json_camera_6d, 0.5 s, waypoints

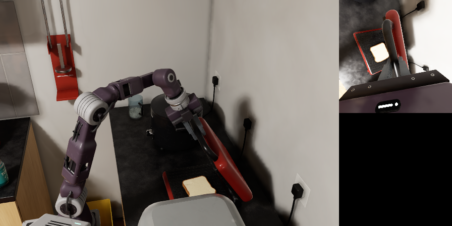R 100 71 1215, 45 70 56, 87 -49 -8, 21. Camera 1936, 0 -85 -53
{"arm": {"position": [0.100, 0.071, 1.215], "rotation": [-0.222, -0.518, 0.826, 0.868, -0.491, -0.075], "gripper": 0.021}}

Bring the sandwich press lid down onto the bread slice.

{"arm": {"position": [0.007, 0.154, 1.242], "rotation": [-0.223, -0.518, 0.826, 0.949, -0.308, 0.064], "gripper": 0.016}}
